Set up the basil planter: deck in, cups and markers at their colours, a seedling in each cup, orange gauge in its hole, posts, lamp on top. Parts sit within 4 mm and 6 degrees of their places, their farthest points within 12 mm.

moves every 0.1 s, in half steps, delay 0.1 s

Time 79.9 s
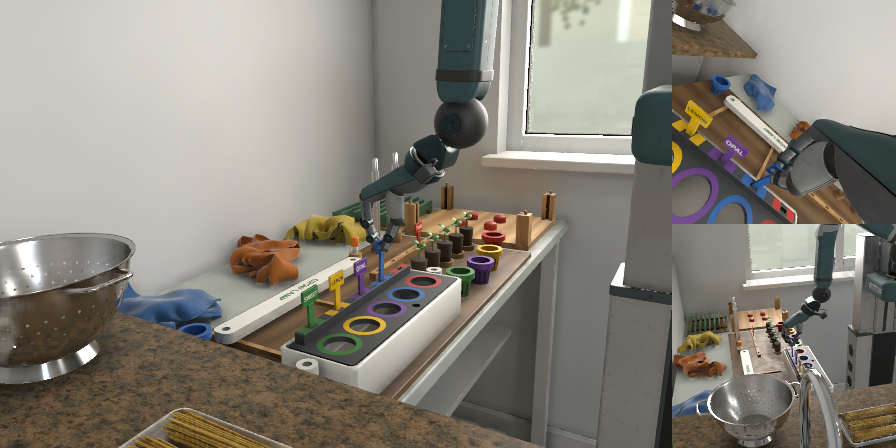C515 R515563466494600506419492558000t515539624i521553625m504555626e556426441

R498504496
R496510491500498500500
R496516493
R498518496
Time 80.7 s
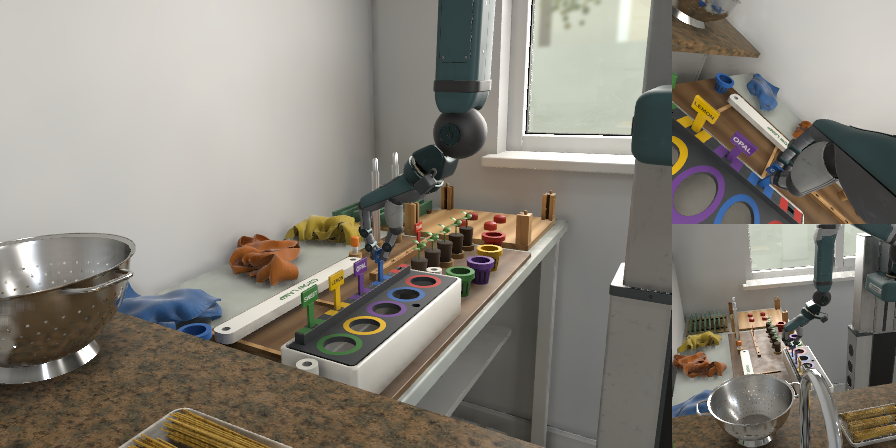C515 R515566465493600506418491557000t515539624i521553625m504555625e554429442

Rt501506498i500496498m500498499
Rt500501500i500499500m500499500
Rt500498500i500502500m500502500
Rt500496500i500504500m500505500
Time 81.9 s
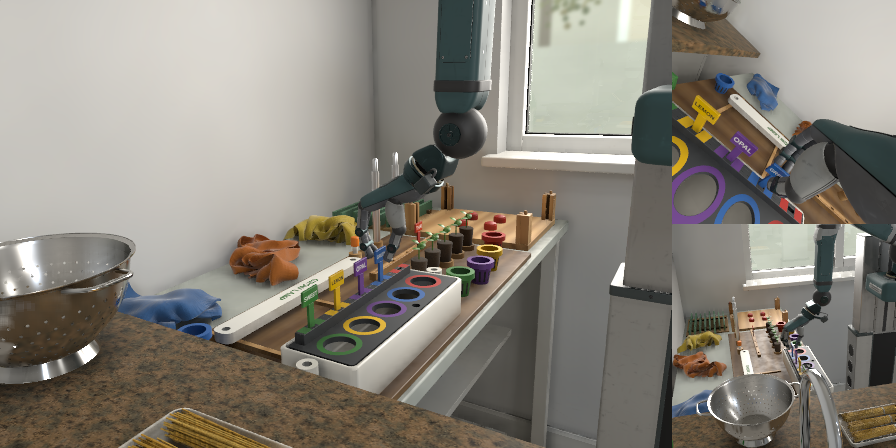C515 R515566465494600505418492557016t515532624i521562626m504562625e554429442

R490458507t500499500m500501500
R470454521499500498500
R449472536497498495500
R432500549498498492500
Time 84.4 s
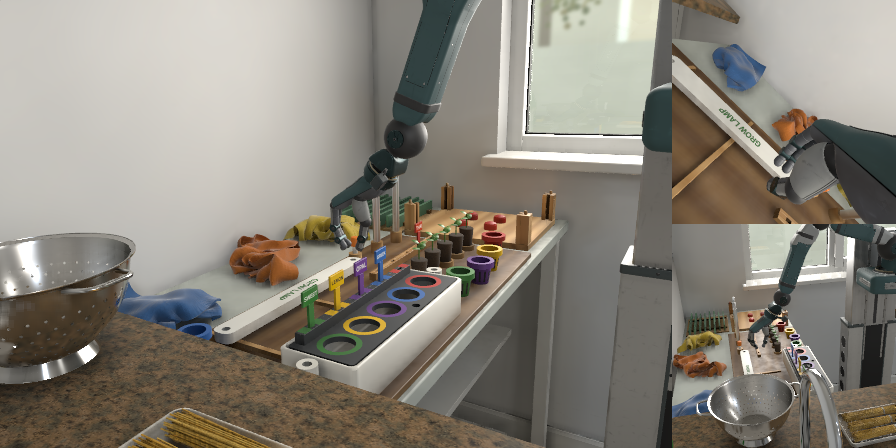C515 R504575505502600502416500555017t515531624i521562626m504563625e564444471

B431500499
B431500499
B432500499
B435500500
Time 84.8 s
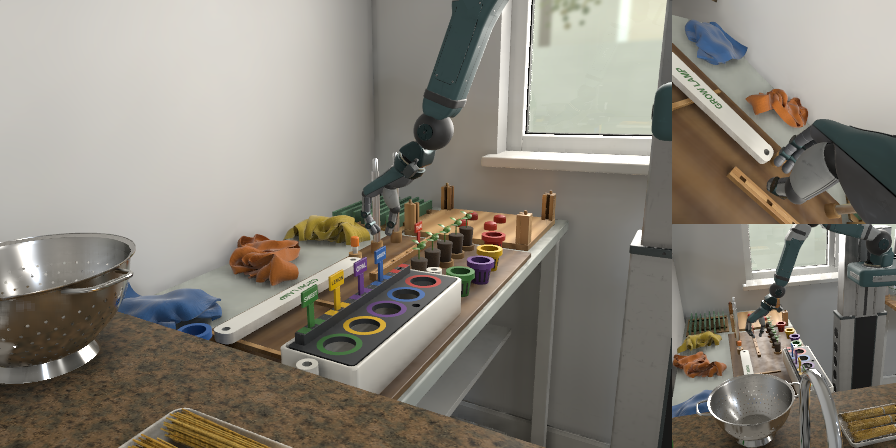C515 R523575533502600502417500555017t515531624i521562626m504563625e581444495

B440500500
B447500500
B454500500
B462500500
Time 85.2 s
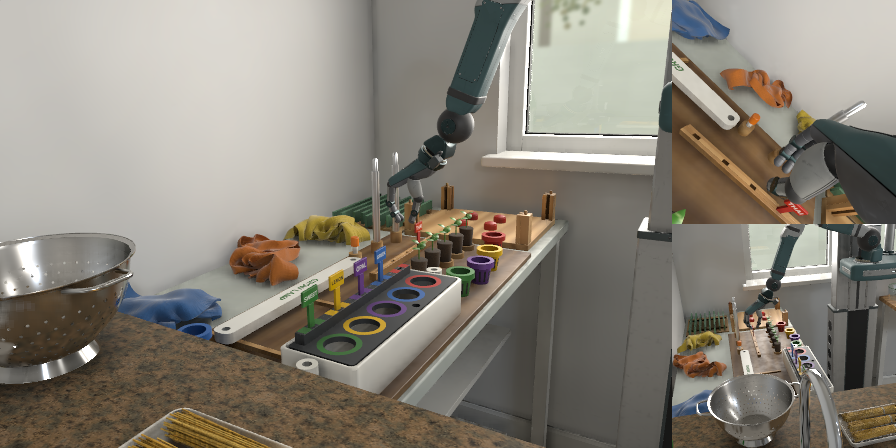C515 R537575554502600502417500555017t515531624i521562626m504563625e595444517

B472500500
B482500500
R499500498 B492500500
hold
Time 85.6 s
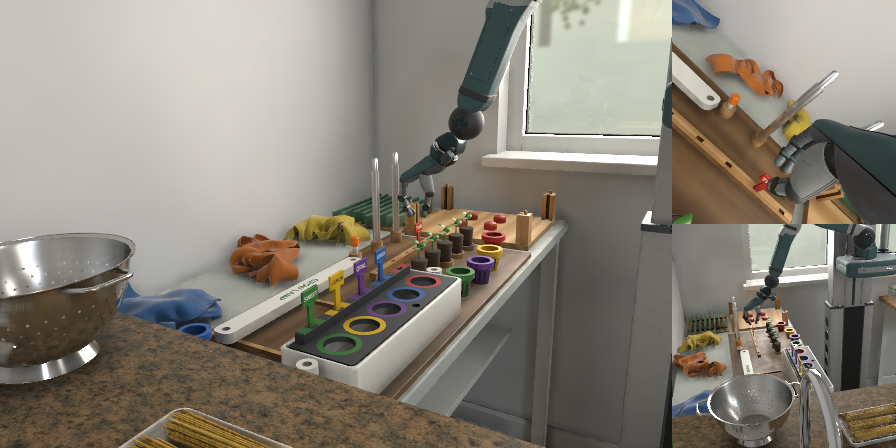C515 R544575564502600502417500555017t515531624i521562626m504563625e602444527

hold
hold
hold
R501512506
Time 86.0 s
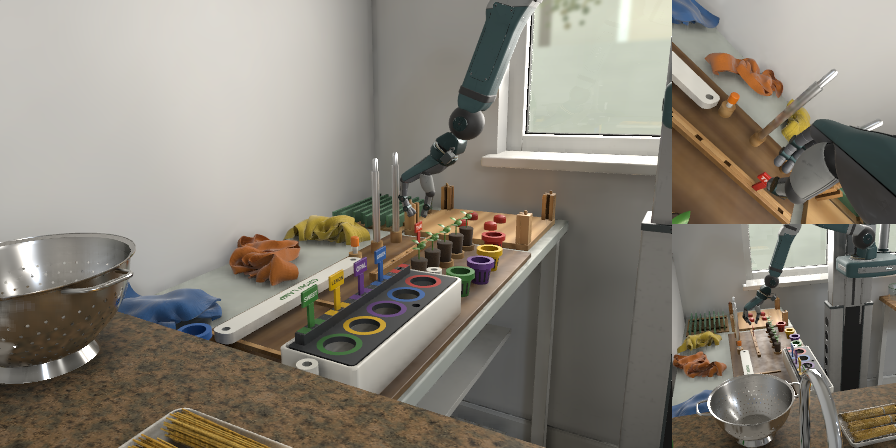C515 R544575565502600502417500555017t515531624i521562626m504563625e602444528

R503522510502498499500
R503528510
R502528504t500506500i500494500m500495500
R500528500500500500500
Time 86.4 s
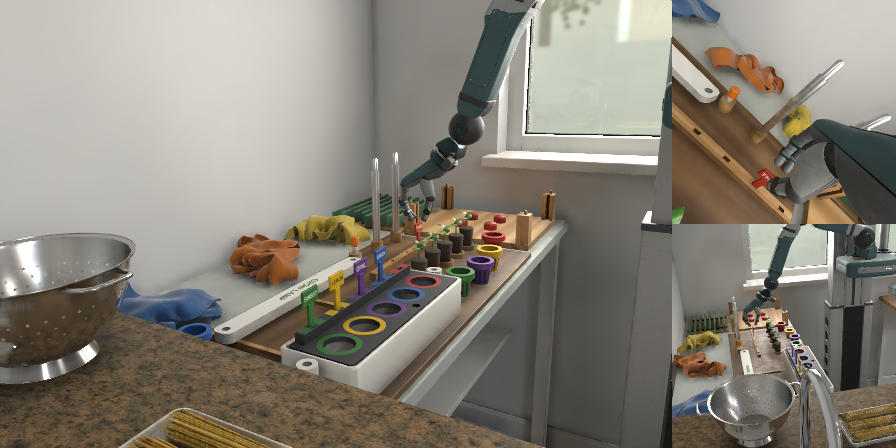C515 R545579567502600503416500555017t515531624i521562626m504563625e602447529

R502526499i500494500m500495500
R500514500t500505500i500493500m500495500
Rt500505500i500494500m500495500
R500500500t500505500i500495499m500494500
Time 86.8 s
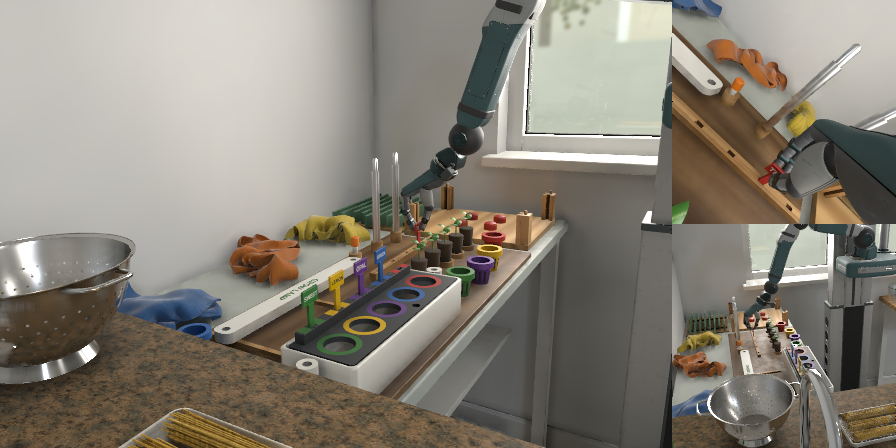C515 R545584567502600503416500555005t515537625i521556626m504557626e601451530

Rt500502499m500499499
Rt501507497i499494497m500499498
Rt501512495i499491497m500498498
R500496500t502515494i499490496m500496498
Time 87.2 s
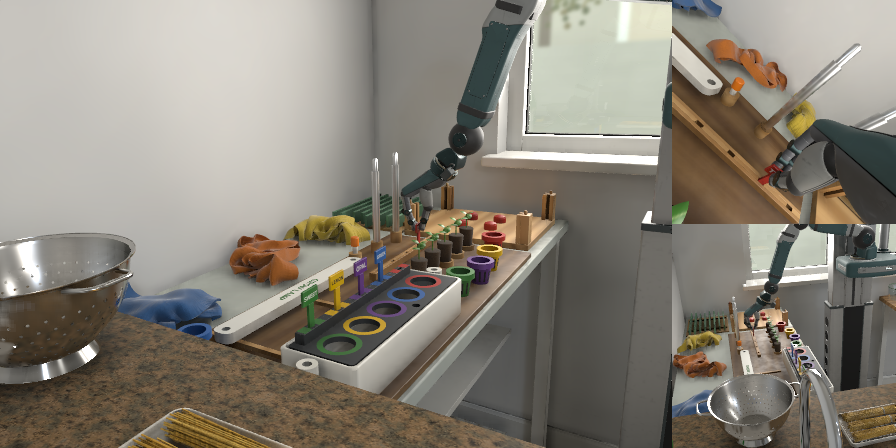C515 R545584567502600503416500555001t515538625i522552626m504555625e601451530

R500476500t502514495
R502454499
R504426496
R512410492500500500500
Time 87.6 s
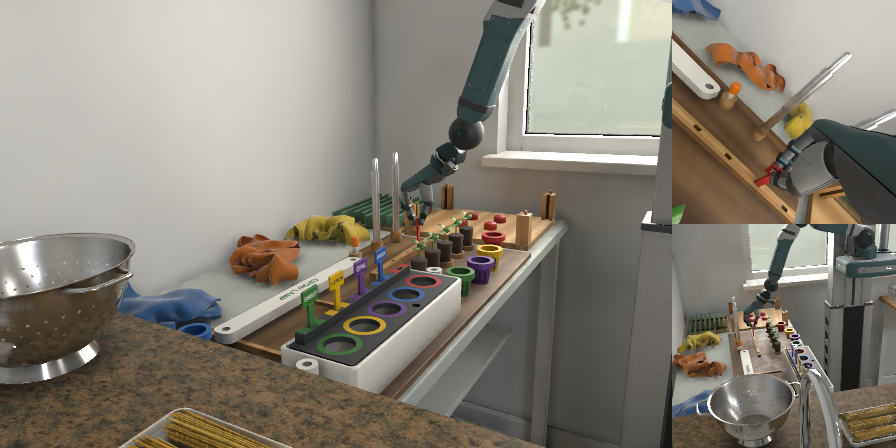C515 R545579567502600503416500555000t515539624i522552626m504555625e602447529

R530410479501500502500
R549422465
R568442453501500502500
R580462445502500504500
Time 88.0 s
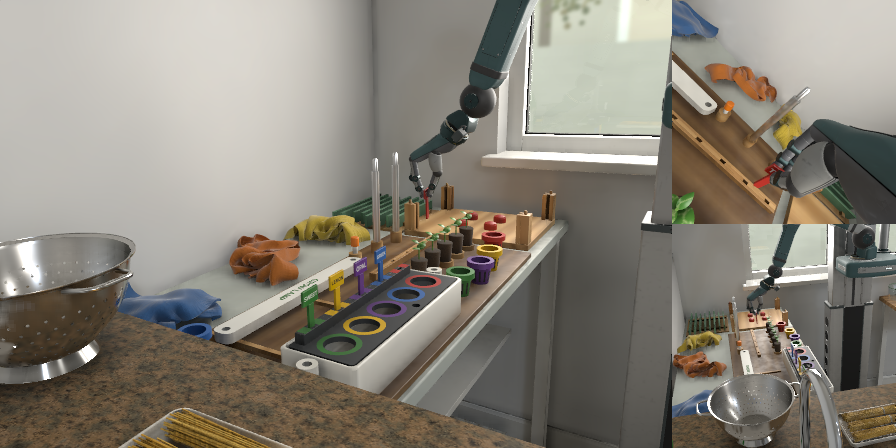C515 R551561562501600504416499555000t515539624i522552626m504555625e609430524

R582476444502500504500
R575486449501500502500
R554506465501500502500
R530522479
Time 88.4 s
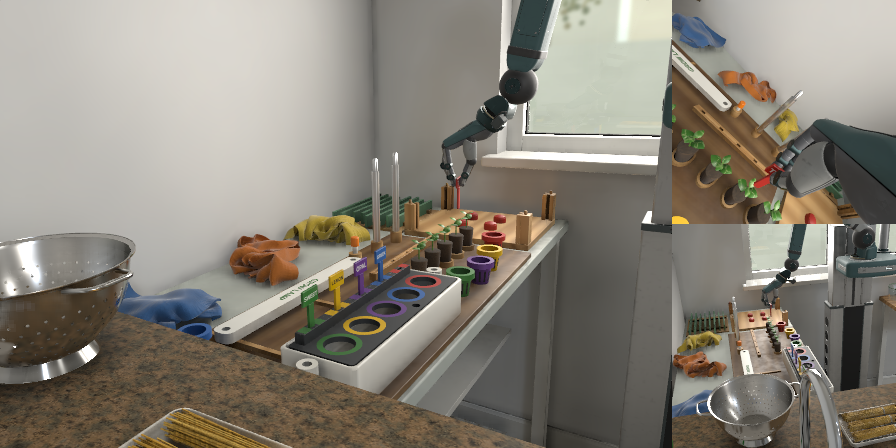C515 R567554551498600506417495555000t515539624i522552626m504555625e616419519

R512518492
R502508499
hold
hold
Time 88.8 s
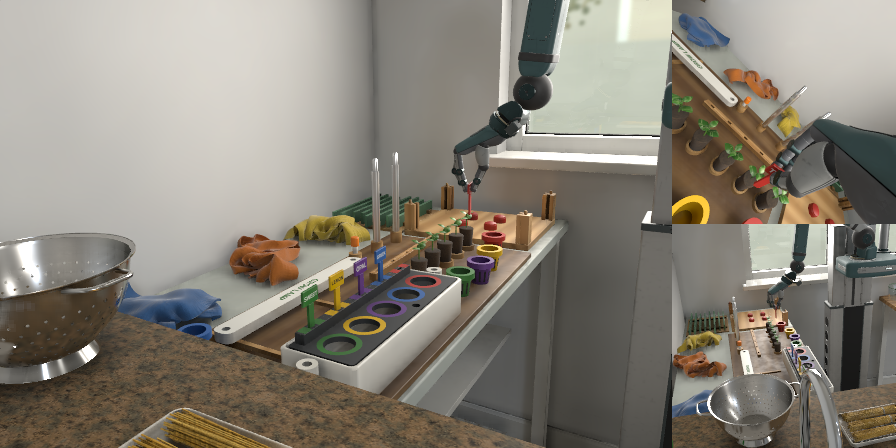C515 R571557549498600507417495555000t515539624i522552626m504555625e615421520

R508500512500504500500
R517500525500508500500
R524498535498512501500
R528498540499514503500
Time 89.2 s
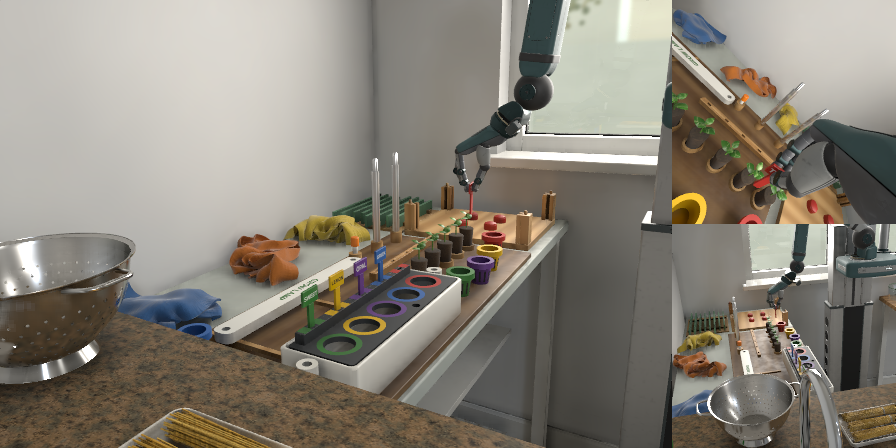C515 R573558551498600506418495557000t515539624i522552626m504555625e616421521

R524500535501512502500
R520500526500508500500
R510500515
R503500505500502500500
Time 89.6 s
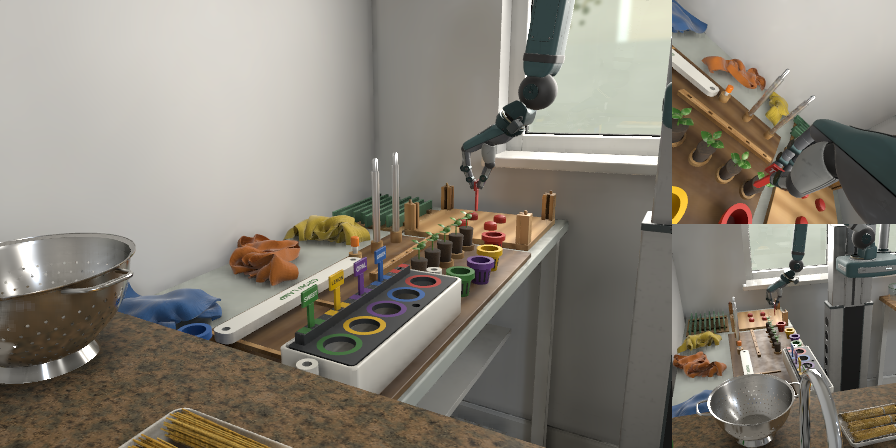C515 R577557558498600506423494564000t515539624i522552626m504555625e619421525

hold
hold
B502500500
B509500500
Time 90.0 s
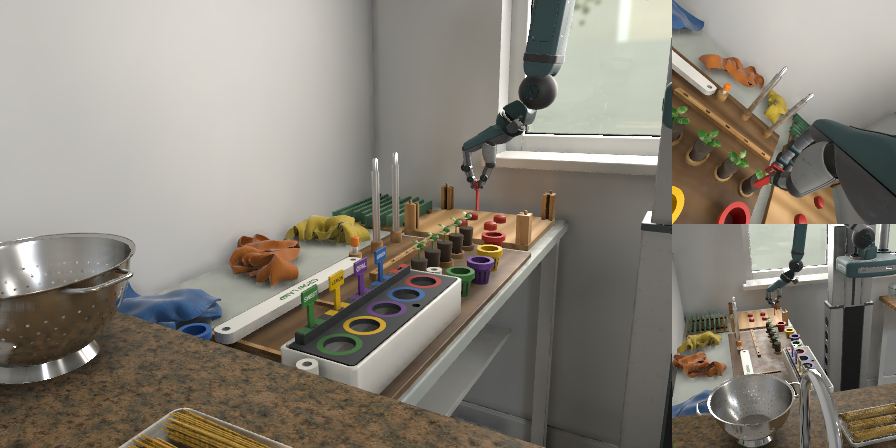C515 R578558558498600506424494565000t515539624i522552626m504555625e619421525

B520500500
B531500500
B540500499
B548500499
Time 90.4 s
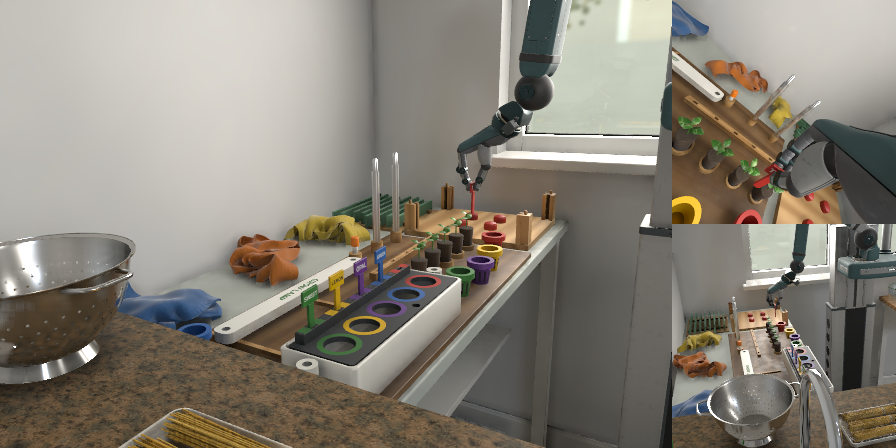C515 R572557550498600506424494565000t515539624i522552626m504555625e615421519

B555500499
B561500500
B566500500
B569500499
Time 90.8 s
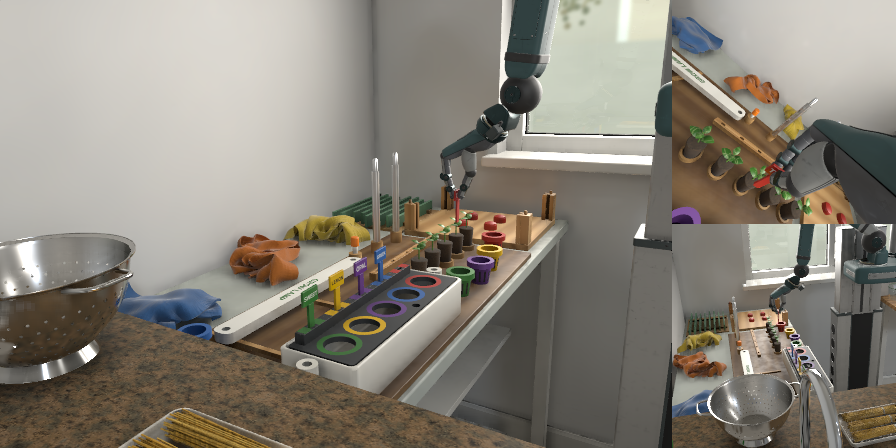C515 R559557531498600506424494565000t515539624i522552626m504555625e602421500

B570500499
B569500499
B566500499
B562500499
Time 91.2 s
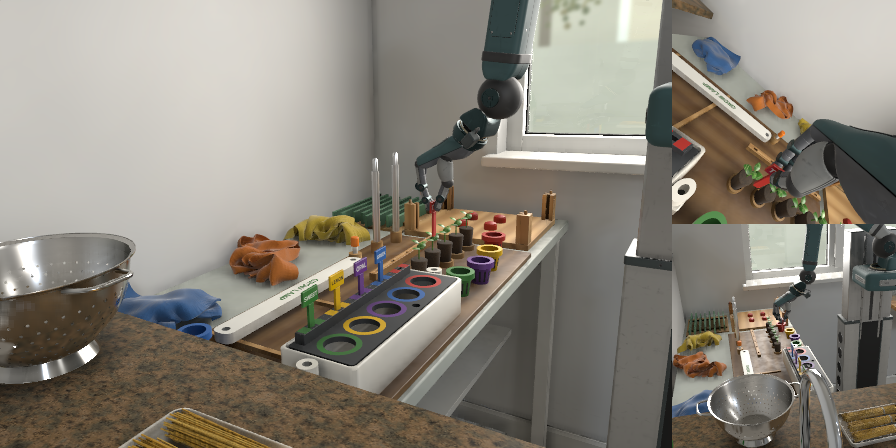C515 R542557506498600506424494565000t515539624i522552626m504555625e585421476

B557500500
B550500500
B542500500
B533500499
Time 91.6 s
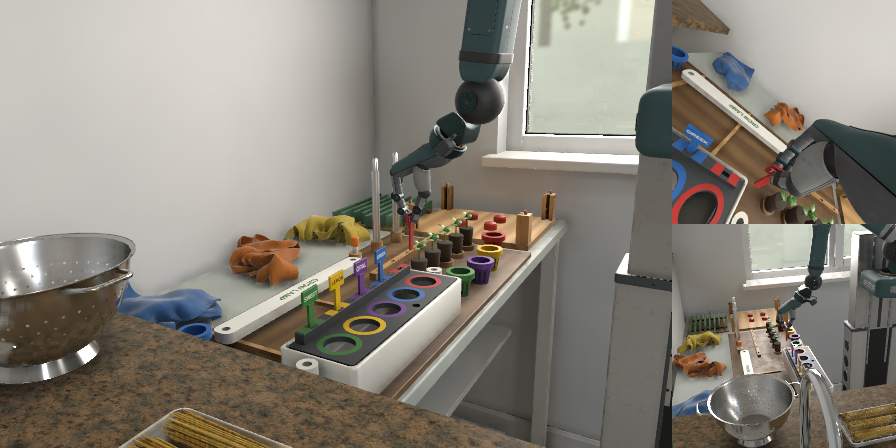C515 R529557487498600506424494565000t515539624i522552626m504555625e572421456

B523500500
B512500500
hold
hold
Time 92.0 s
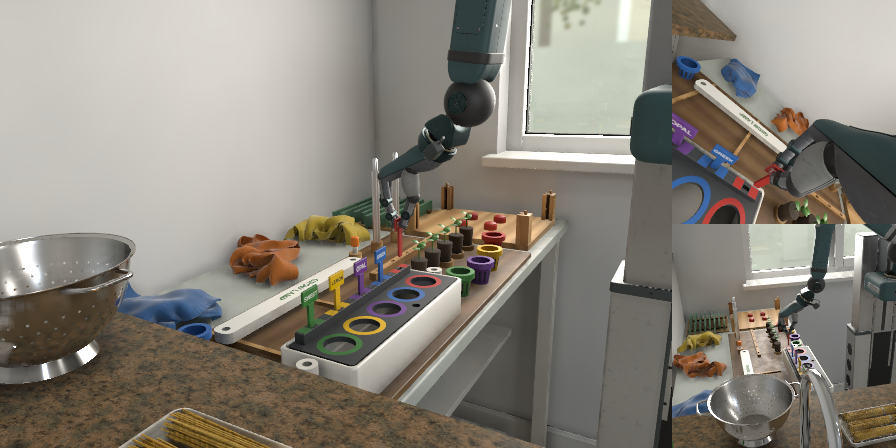C515 R525557480498600506424494565000t515539624i522552626m504555625e566421447

hold
hold
hold
hold
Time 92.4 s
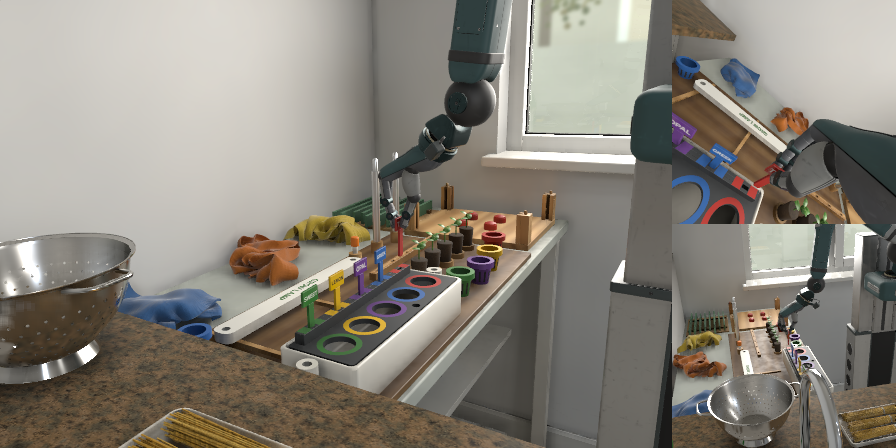C515 R525557481498600506424494565000t515539624i522552626m504555625e566421448

hold
R499506494498500501500
R498514487
R497516486498500501500
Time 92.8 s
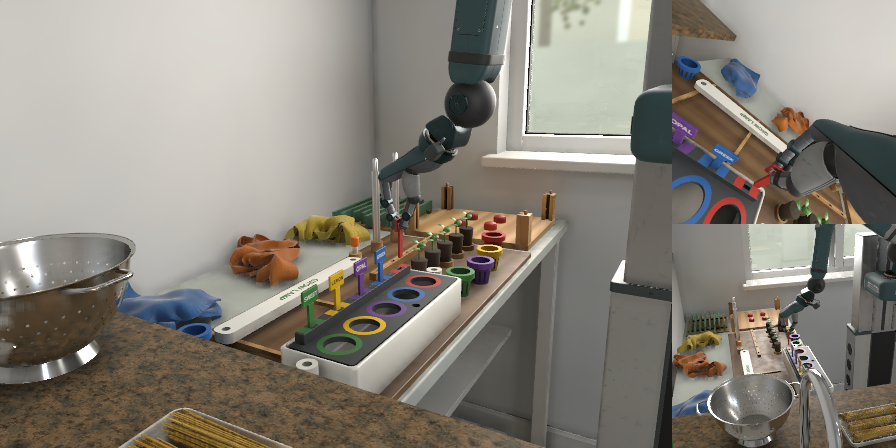C515 R525558480498600506424495565000t515539624i522552626m504555625e565421448

R499514489498500501500
R499512494
R498510501
hold
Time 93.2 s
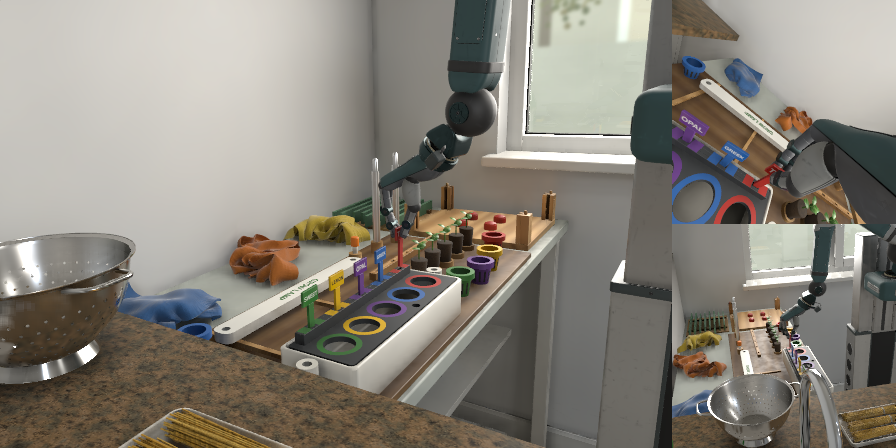C515 R524561478497600504424495565000t515539624i522552626m504555625e563424448

hold
hold
R501502502498502501500
R499504503
R499506503
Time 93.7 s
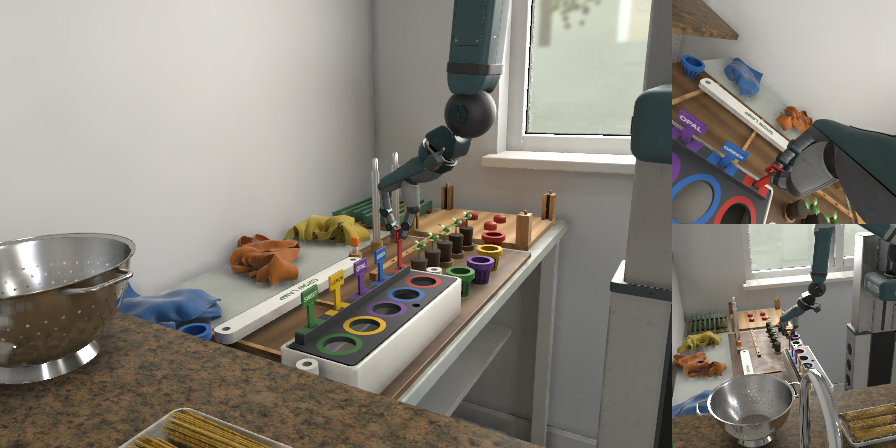C515 R524562479497600504425495566000t515539624i522552626m504555625e563424449

R499506503500500500500
hold
hold
hold
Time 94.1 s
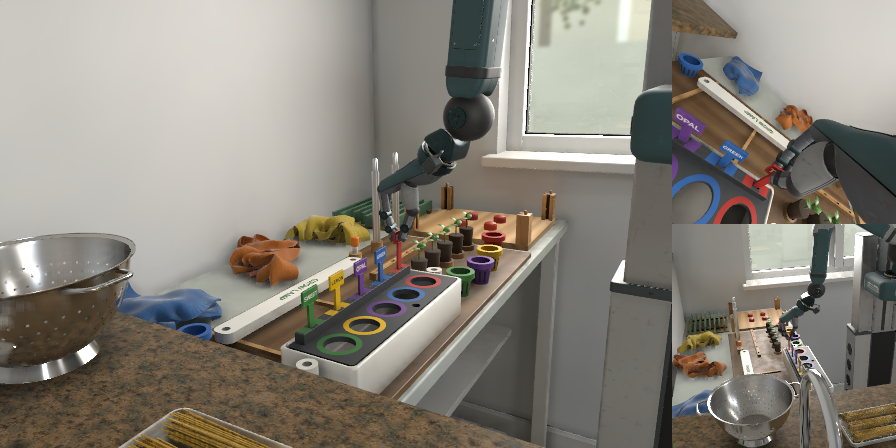C515 R524563479497600504425495566000t515539624i522552626m504555625e562425449

R502506499t503513496m500495498
R501514497
R499518498
R499516498
R499508498
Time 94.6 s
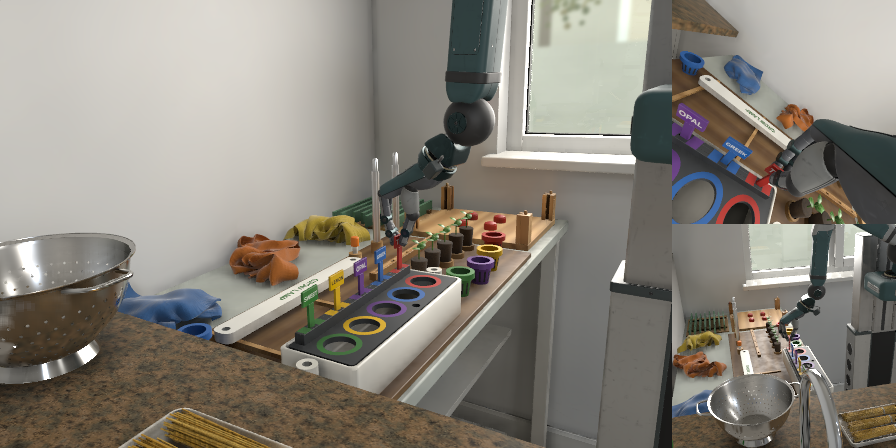C515 R524565479497600504425495566000t515539624i522552626m504554625e561427450

R499502498
hold
hold
Rt501507498i499495498m500498499
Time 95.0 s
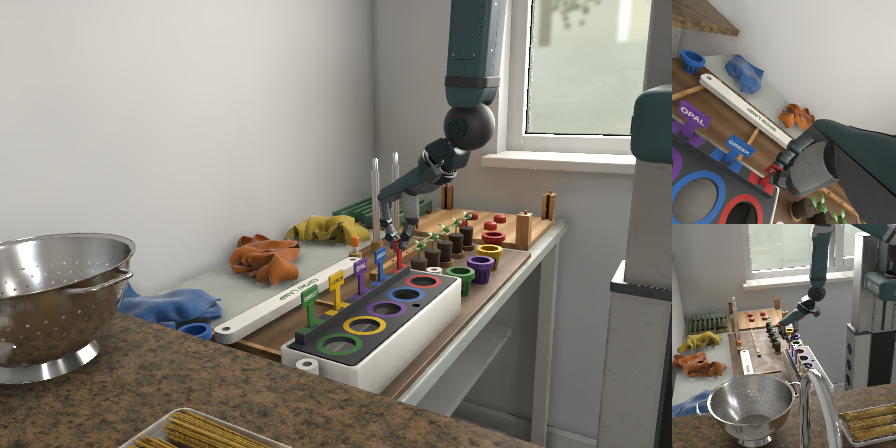C515 R524566479497600504425495566000t515539624i522552626m504554625e561428451

Rt501500500i500499500m500499500
Rt500498500i500502500m500502500
R500500500t500496500i500504500m500505500
Rt500493500i500513501m500508500
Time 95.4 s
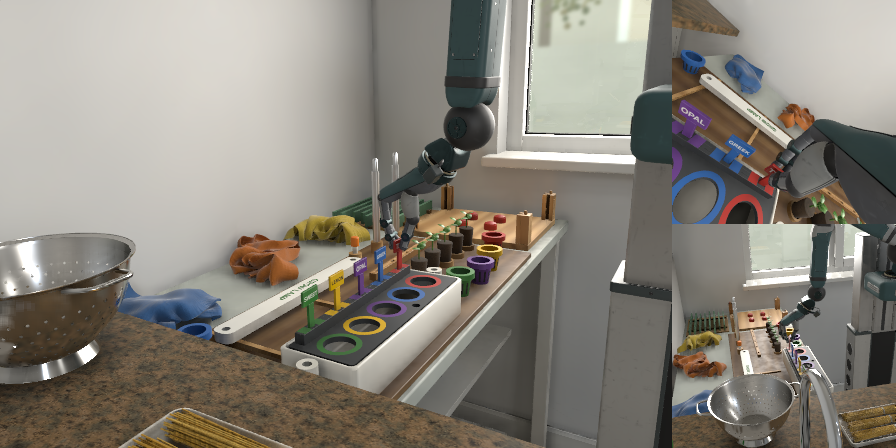C515 R524566479497600504425495566003t515536625i522553626m504555625e561428451

Ri500509499m500506500
Rt500497500i499505499
hold
Rt500501500
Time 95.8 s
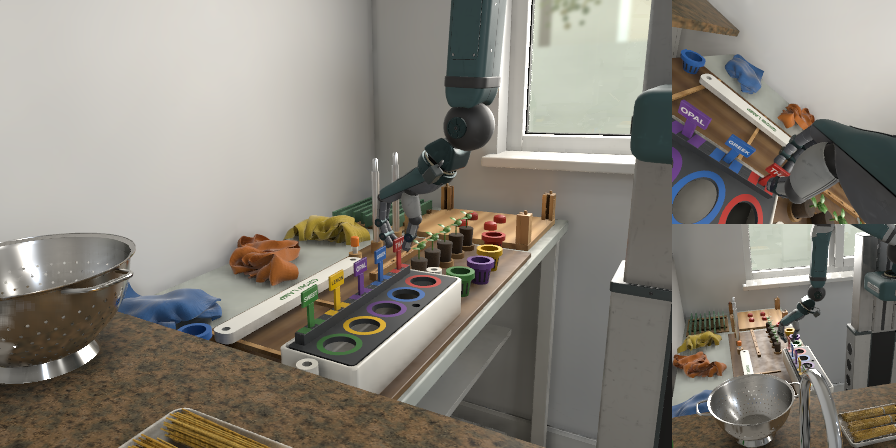C515 R524566479497600504425495566016t515531625i521562625m504562625e561428451

hold
R500486500
R500462500
R496448482500496500500t500497499i500502500m500503500
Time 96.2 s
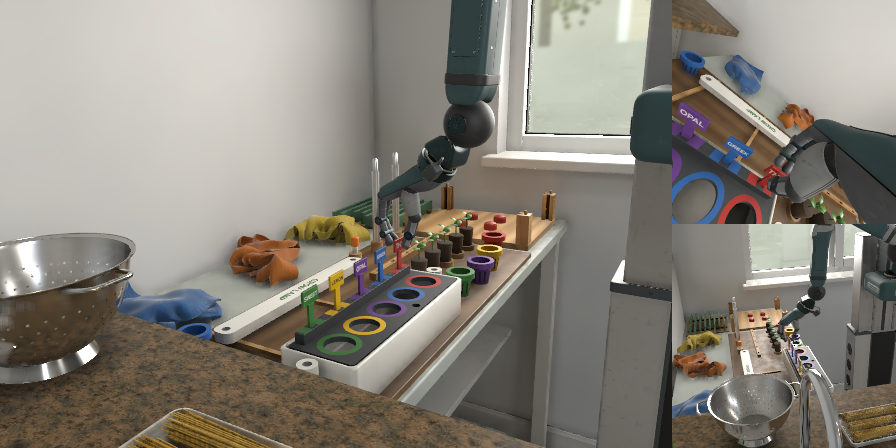C515 R524565479497600504425495566016t515532625i521562625m504562625e561427450

R487448453499488498500
R477468427499482498500t500498500i500502500
R469500406499478498500
R465524394497474499500
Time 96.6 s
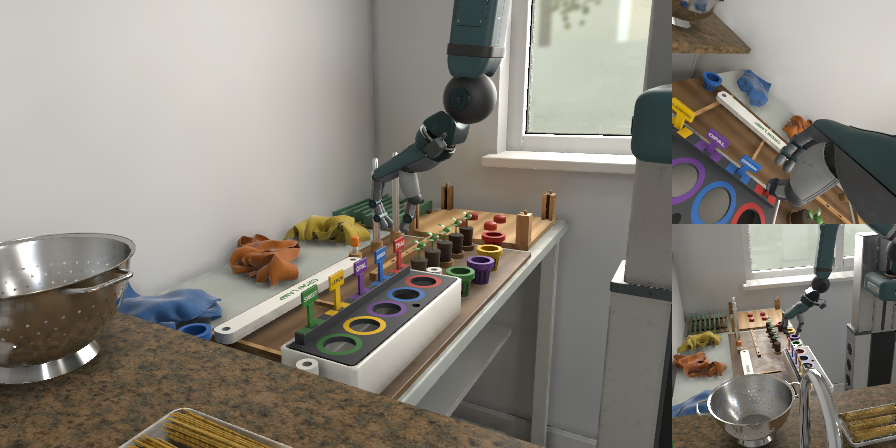C515 R521556468497600503419496559021t515529624i521564625m504565625e564419442

R463530391497472499500
R465528390497472499500
R465528390497472499500
R464530388496472497500
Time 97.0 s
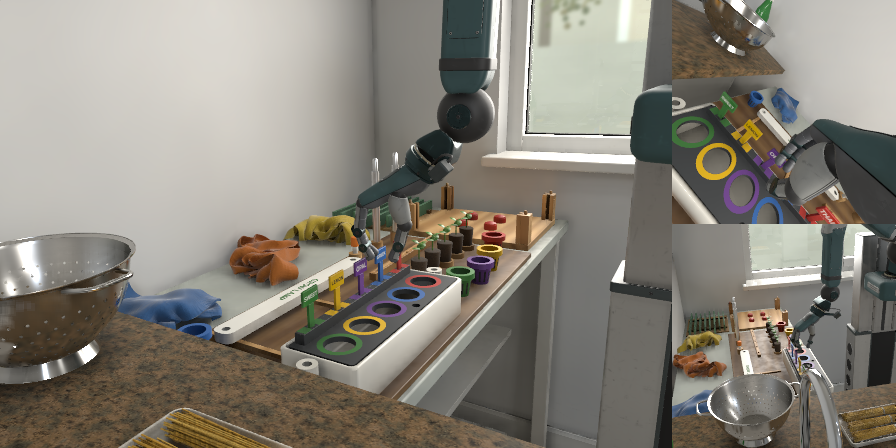C515 R515561448498600502410497544021t515529624i521564625m504565625e554422433

R462530387497470499500
R463530391499472498500
R466534396499474498500
R476538416499478498500
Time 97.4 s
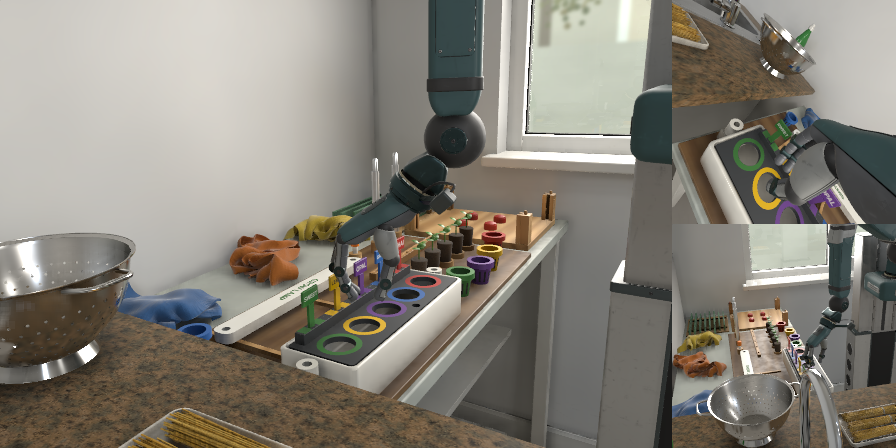C515 R507569424500600500402500521021t515529624i521564625m504565625e545427421

R484538445500486500500
R491530473498494501500
R496514488
hold
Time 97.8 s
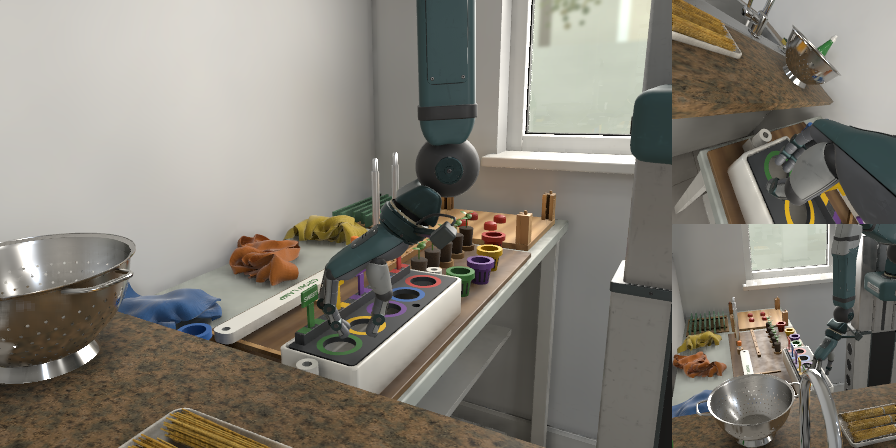C515 R504576414500600500401500513021t515529624i521564625m504565625e539435413

hold
hold
B498500500
B491500500
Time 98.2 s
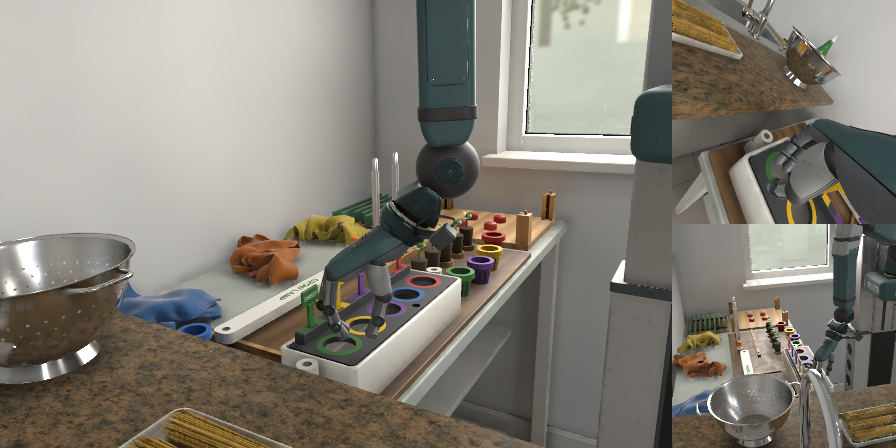C515 R504576414500600500401500513021t515529624i521564625m504565625e539435413

B481500500
B471500500
B462500500
R503500501 B453500500
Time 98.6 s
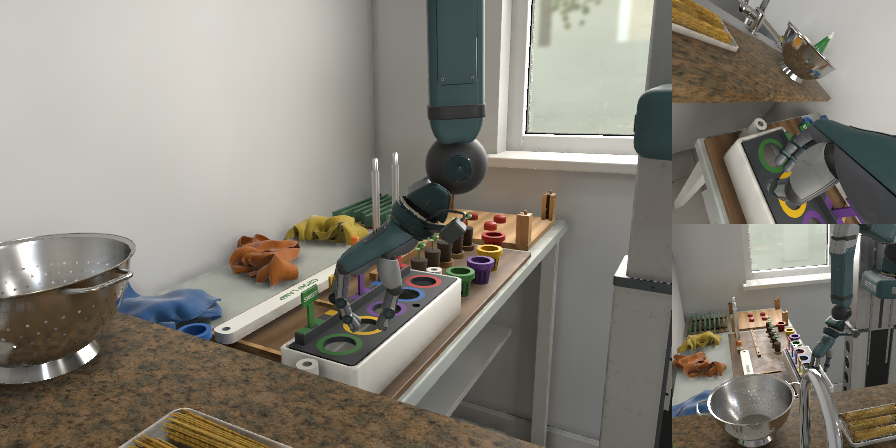C515 R507576419500600500401500513021t515529624i521564625m504565625e543435419

B446500501
B440500501
B435500500
B432500500
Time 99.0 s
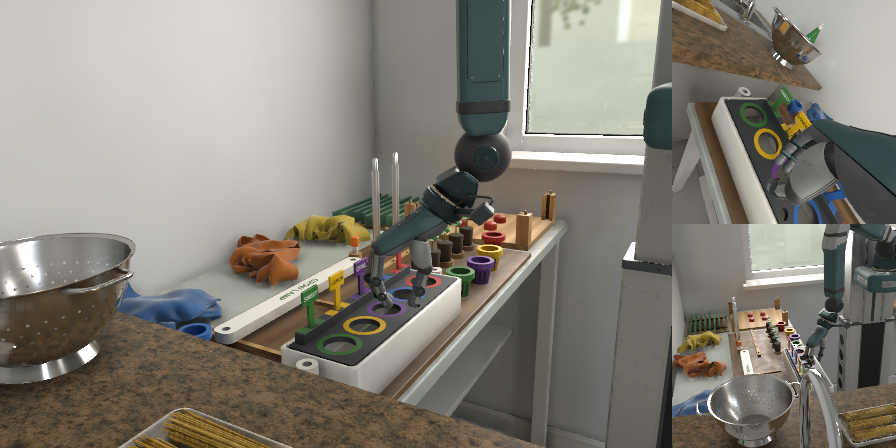C515 R522576440500600500401500513021t515529624i521564625m504565625e556435437

B431500500
B430500501
B431500501
B434500500
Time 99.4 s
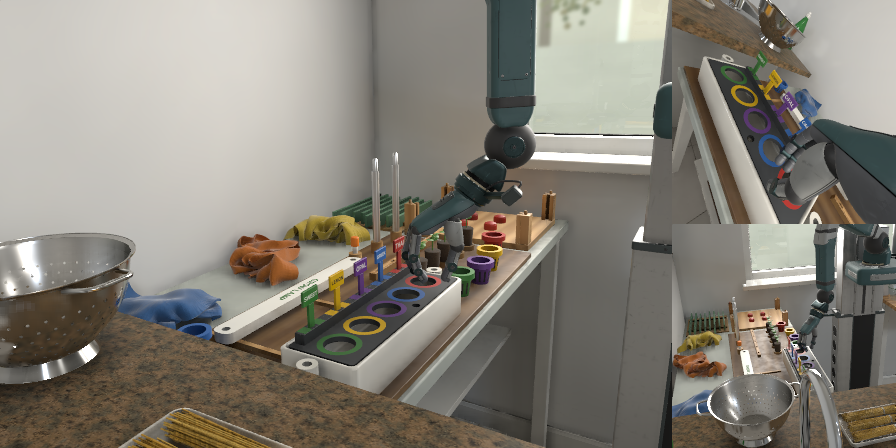C515 R539576465500600500401500513021t515529624i521564625m504565625e572435461

B437500500
B443500500
B450500500
B458500500
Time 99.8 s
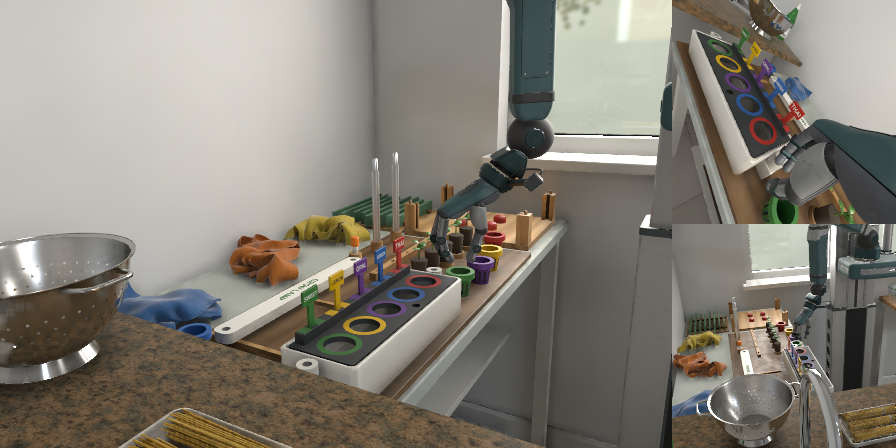C515 R554576486500600500401500513021t515529624i521564625m504565625e587435483

B467500500
B477500501
B487500500
hold
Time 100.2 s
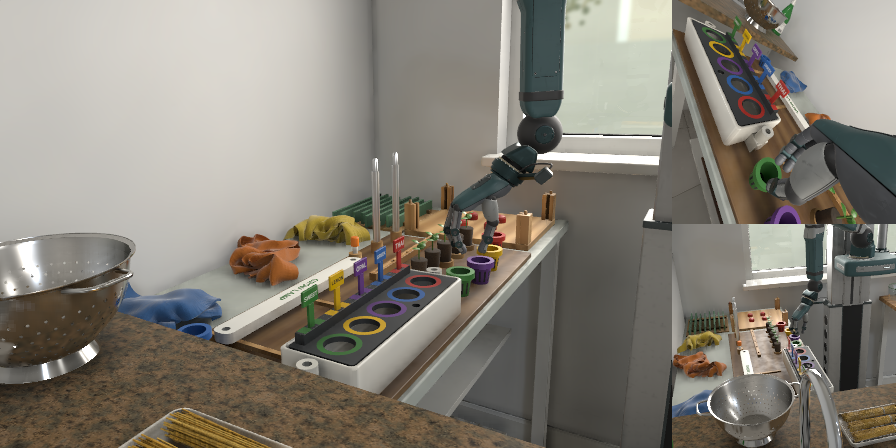C515 R561576496500600500401500512021t515529624i521564625m504565625e596435495

hold
hold
hold
hold
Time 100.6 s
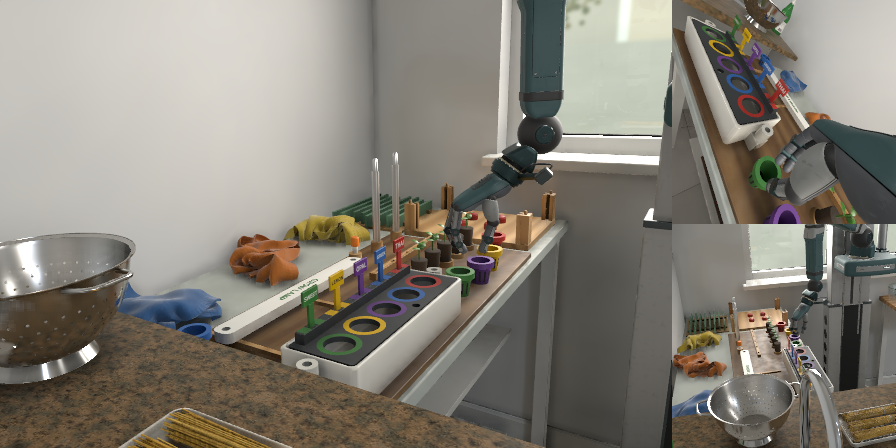C515 R561576497500600500401500512021t515529624i521564625m504565625e596435496

hold
hold
R500518500
R500538500
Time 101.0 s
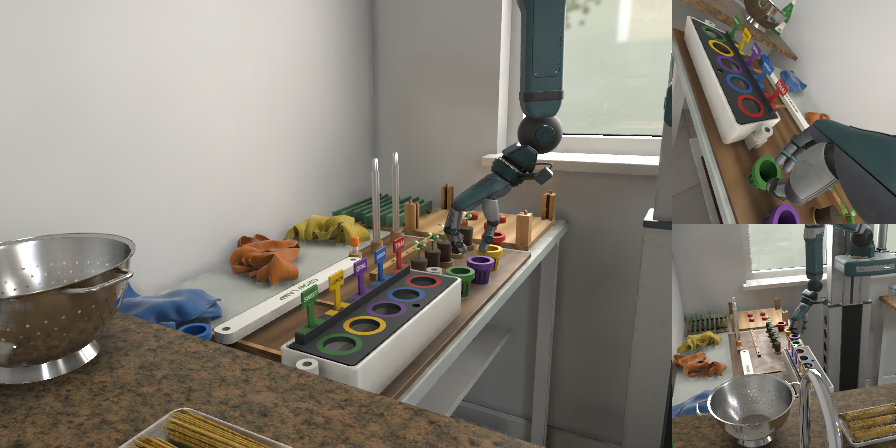C515 R561576497500600500401500512021t515529624i521564625m504565625e596435496

R500546500
R502544499t500506500i500496500m500495500
R502536499
R500526500t500506500i500496500m500495500
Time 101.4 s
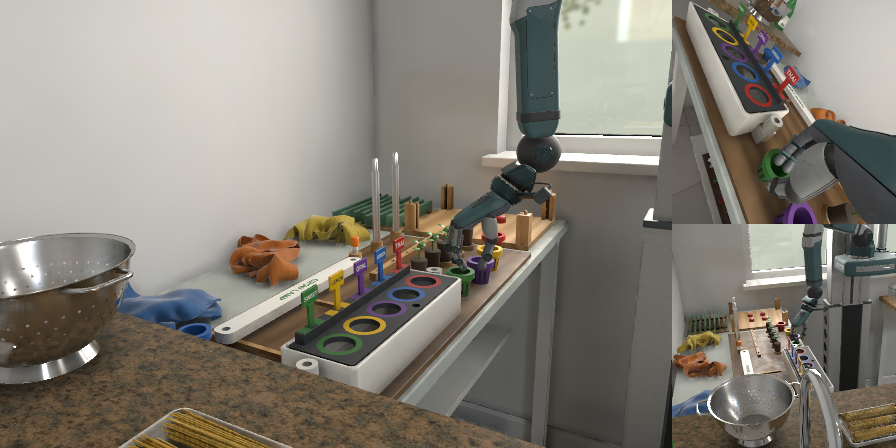C515 R561584497500600500401500512019t515530625i521564625m504564625e592443497

R500514500t500505500i500496500m500495500
Rt500505500i500496500m500495500
Rt500501500i500499500m501500500
Rt500505498i500499499m500500499
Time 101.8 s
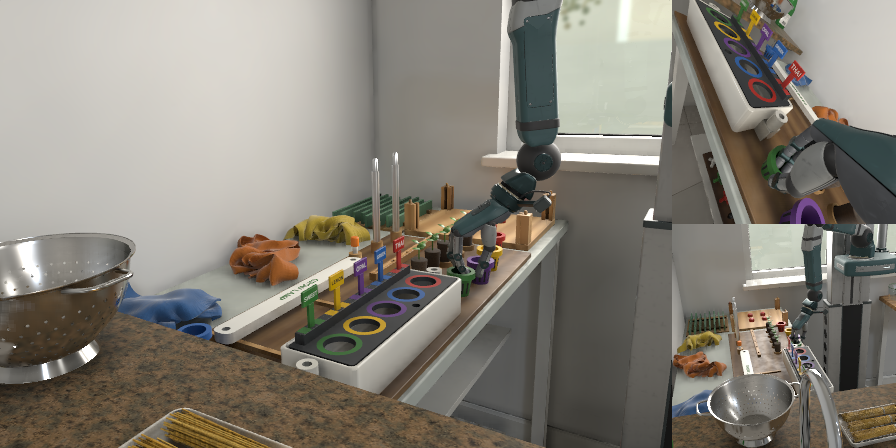C515 R561588497500600500401500512008t515536625i521559626m504558626e591447497

Rt501509496i500496498m500499498
Rt501508497
R500496500i500495499m500496499
R500476500
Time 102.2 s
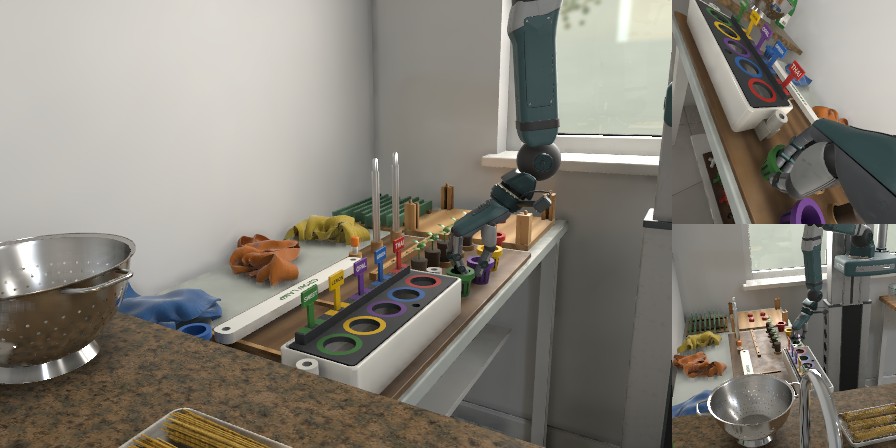C515 R561588497500600500401500512007t515537624i521559625m504559625e591447497

R499452498
R492428488500496500500
R481416476500492500500
R465426453500488500500
